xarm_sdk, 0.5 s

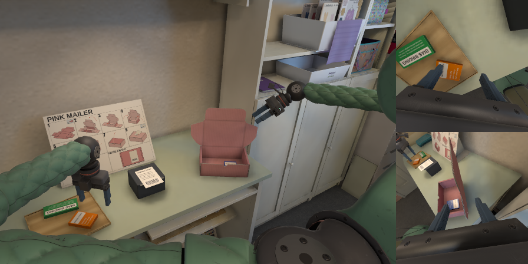R 854 -277 230, 30 71 -64, 91 -42 -3, 60. L 744 465 85, 0 -1 -100, -58 -81 0, 87. Base. Camera -66 473 782, 78 -39 -49, -42 -91 4
right.set_servo_cartesian([854.0, -277.3, 229.6, -176.9, -50.0, 63.1])
right.set_gripper_position(466)
left.set_servo_cartesian([744.4, 464.7, 85.1, 179.8, -0.3, -35.6])
left.set_gripper_position(671)
base.move(0.0, 0.0, 0.0)

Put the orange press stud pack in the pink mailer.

right.set_servo_cartesian([854.3, -277.2, 229.9, -176.9, -50.0, 63.1])
left.set_servo_cartesian([734.7, 506.5, 72.9, 179.8, -0.4, -36.1])
